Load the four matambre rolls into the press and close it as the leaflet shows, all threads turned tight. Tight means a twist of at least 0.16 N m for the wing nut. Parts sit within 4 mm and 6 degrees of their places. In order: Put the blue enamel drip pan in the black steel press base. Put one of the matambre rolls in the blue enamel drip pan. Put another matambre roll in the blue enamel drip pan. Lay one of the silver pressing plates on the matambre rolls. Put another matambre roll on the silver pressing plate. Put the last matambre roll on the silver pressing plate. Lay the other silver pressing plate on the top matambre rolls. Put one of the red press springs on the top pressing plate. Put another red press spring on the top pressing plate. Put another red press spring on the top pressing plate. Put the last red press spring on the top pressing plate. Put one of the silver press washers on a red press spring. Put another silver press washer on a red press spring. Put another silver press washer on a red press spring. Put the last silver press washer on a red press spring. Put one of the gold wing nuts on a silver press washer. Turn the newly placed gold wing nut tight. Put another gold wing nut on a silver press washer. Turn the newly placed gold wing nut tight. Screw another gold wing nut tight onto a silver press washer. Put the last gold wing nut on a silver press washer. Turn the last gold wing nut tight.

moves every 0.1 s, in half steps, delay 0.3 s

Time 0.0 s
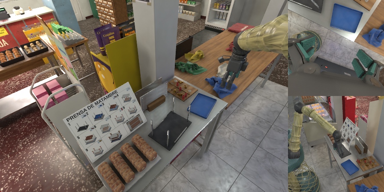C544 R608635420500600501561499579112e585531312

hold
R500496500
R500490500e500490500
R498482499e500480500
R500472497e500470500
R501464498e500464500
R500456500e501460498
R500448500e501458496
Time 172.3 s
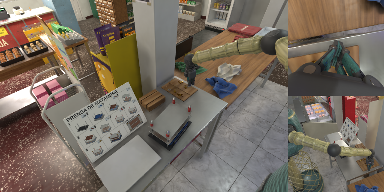C544 R582703501516599505525501403000e653587429

R526512471499516497500
R531512471499514497500
R531512471497514496500
R531512473497514496500
R530510477498514495500
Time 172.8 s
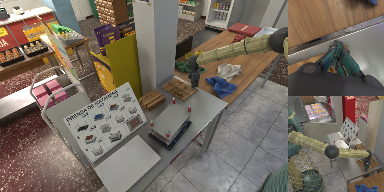C544 R588703494516599503510501401000e662584428

R528510480500512496500e520506497
R518510487499508497500
hold
R504510497
hold
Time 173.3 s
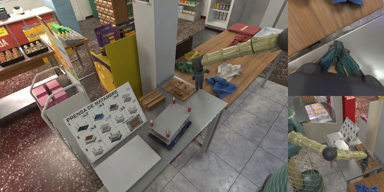C544 R595703489516599501498501400000e669584426

R504510497
R507510499499502497500
R512508499
R510500498499502497500
R505492498
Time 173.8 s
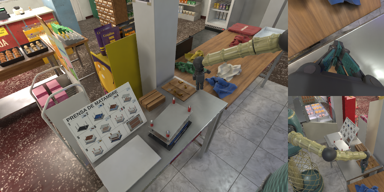C544 R595703489516599500497500400000e669584426

R501488498
R496488498500500500529
R497492496
hold
hold
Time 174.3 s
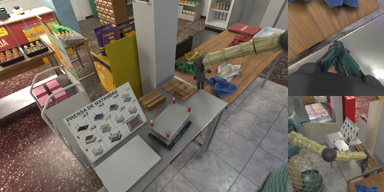C544 R597701489517598499496500400000e670583426

hold
hold
R498498499
hold
hold
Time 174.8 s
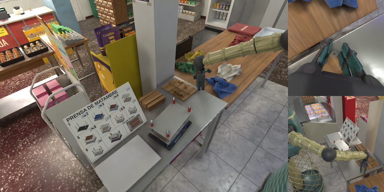C544 R596701488517598499496500400029e670583426

R501506498
R501512498
R498516499
R498514499
hold
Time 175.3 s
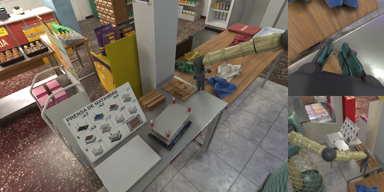C544 R596702488517598499496500400029e669584426

R498500499
R498498499500500500488
hold
hold
hold
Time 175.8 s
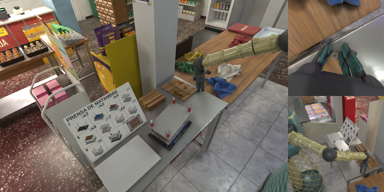C544 R596704489517598499496500400027e668585427

hold
R499498497500500500492
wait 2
R500476500
R498454495
R489442477500506500500
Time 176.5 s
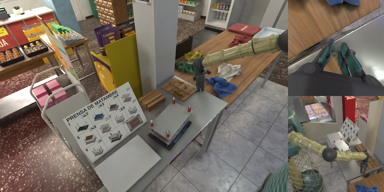C544 R596704488517598499496500400022e668584427

R482440455501512498500
R470440435501516498500
R464444421498518499500
R462448411497520501500e519482494
R461450409498522499500e516486495
